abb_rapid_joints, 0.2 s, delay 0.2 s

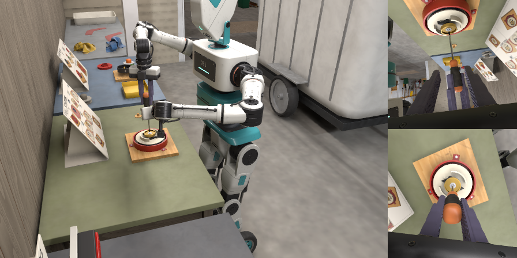R joints 114 14 -96 88 -67 91 24, 436 -13 1099, 0 0 -100, -75 66 0, 29. L joints 89 57 -88 90 149 -71 102, 459 121 1104, -16 -87 -47, 98 -18 0, 48. Torso joints 399. Base. Camera 885 1314 1745, -40 -77 -50, -89 46 0
T_ROB_R: MoveAbsJ [114.0,13.6,-96.1,87.6,-66.7,90.6,23.9], vmax, fine, tool0;
T_ROB_R: g_MoveTo 28.7;
T_ROB_L: MoveAbsJ [89.3,57.1,-88.4,89.8,149.2,-70.7,102.1], vmax, fine, tool0;
T_ROB_L: g_MoveTo 48.3;
Set_torso [398.6];
Set_base [0.0,0.0,0.0];

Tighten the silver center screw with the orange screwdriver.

T_ROB_R: MoveAbsJ [109.3,13.4,-90.1,86.9,-71.2,95.2,-28.1], vmax, fine, tool0;
T_ROB_R: g_MoveTo 0.0;
T_ROB_L: MoveAbsJ [89.4,57.1,-88.3,89.8,149.2,-70.8,102.1], vmax, fine, tool0;
Set_base [-0.2,0.0,0.0];
